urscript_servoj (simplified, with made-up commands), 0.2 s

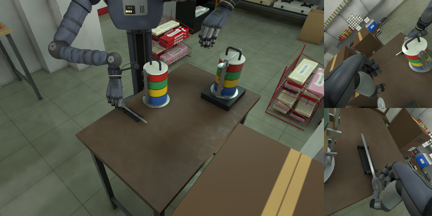R joints 40 33 -72 112 13 -81 73, 483 -89 8, 0 0 -100, 100 0 0, 17, tips 17 23 107, 17 68 108, 6 44 74, -10 40 66, -21 39 59. L joints 112 81 -97 114 110 -61 -16, 469 296 324, 6 -7 -100, -67 74 -10, 26, tips 15 -26 124, 21 -68 126, 4 -67 125, -12 -68 122, -28 -70 109. Torso joints 695. Camera 1275 66 734, -72 4 -69, 6 100 0
right: servoj([0.7052, 0.5827, -1.2620, 1.9469, 0.2221, -1.4107, 1.2710])
right: rq_move(209)
right: set_thumb([0.017, 0.023, 0.107])
right: set_index([0.017, 0.068, 0.108])
right: set_middle([0.006, 0.044, 0.074])
right: set_ring([-0.010, 0.040, 0.066])
right: set_little([-0.021, 0.039, 0.059])
left: servoj([1.9524, 1.4192, -1.6869, 1.9915, 1.9268, -1.0684, -0.2804])
left: rq_move(186)
left: set_thumb([0.015, -0.026, 0.124])
left: set_index([0.021, -0.068, 0.126])
left: set_middle([0.004, -0.067, 0.125])
left: set_ring([-0.012, -0.068, 0.122])
left: set_little([-0.028, -0.070, 0.109])
set_torso([0.695])

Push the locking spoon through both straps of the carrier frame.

right: rq_move(251)
right: set_thumb([0.017, 0.029, 0.105])
right: set_index([0.018, 0.060, 0.105])
right: set_middle([0.006, 0.044, 0.071])
right: set_ring([-0.010, 0.040, 0.063])
right: set_little([-0.020, 0.039, 0.056])
left: rq_move(187)
left: set_middle([0.004, -0.066, 0.125])
